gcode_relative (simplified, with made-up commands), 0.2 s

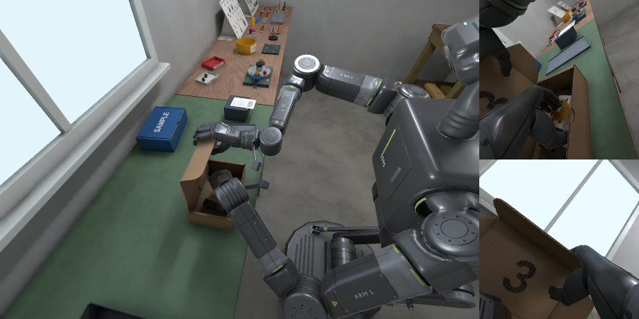R 637 13 988, 76 6 -65, 65 5 76, 38, tips 15 20 124, 21 73 125, 4 73 125, -13 74 122, -28 76 109. L 552 62 834, 11 -11 -99, -52 84 -15, 52, tips 15 -14 124, 21 -81 125, 4 -81 125, -13 -81 122, -27 -83 109. Base. Camera 389 470 1489, 17 -64 -74, -97 -26 0

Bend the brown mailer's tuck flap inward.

T1 G91 G1 X0.1 Y0.1 Z1.4 A0.0 B0.7 C-0.1 S41.0
T1 M100 (thumb) 0.1 -2.6 0.2
T1 M100 (index) 0.0 3.0 0.0
T1 M100 (middle) 0.0 2.3 -0.1
T1 M100 (ring) 0.0 3.1 0.0
T1 M100 (little) 0.5 3.2 -0.2
T2 G91 G1 X-0.3 Y-0.1 Z0.2 A0.0 B0.0 C0.0 S55.3
T2 M100 (thumb) 0.1 3.2 -0.3
T2 M100 (index) 0.9 -2.5 0.4
T2 M100 (middle) 0.0 -2.4 0.0
T2 M100 (ring) 0.0 -2.6 0.0
T2 M100 (little) 0.0 -2.5 0.0
